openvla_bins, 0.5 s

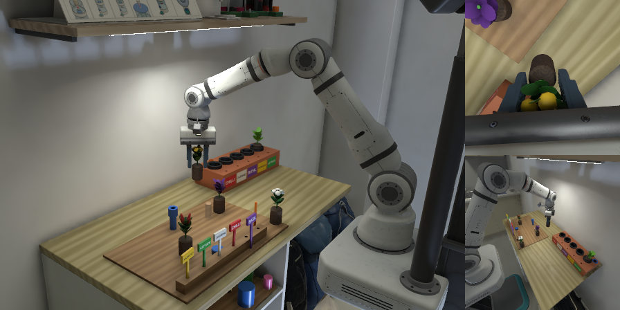R -114 29 1422, -4 94 34, -99 0 -14, 39. Base. Camera 665, 3 -94 -35

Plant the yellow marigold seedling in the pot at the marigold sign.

175 91 202 128 128 128 90 128 128 128
